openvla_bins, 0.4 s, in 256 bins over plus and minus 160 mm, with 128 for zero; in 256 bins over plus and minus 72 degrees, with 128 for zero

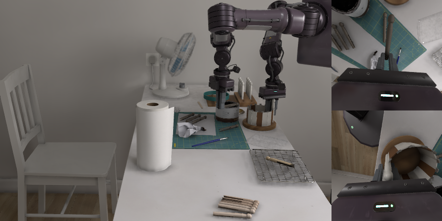R 476 10 2044, 0 95 30, -96 9 -28, 22. L 231 -21 1902, -1 95 31, 54 26 -80, 11. Base. Camera 687, 0 -95 -31

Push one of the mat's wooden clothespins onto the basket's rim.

128 118 125 128 128 128 64 128 128 128 128 128 128 0 128 128 128
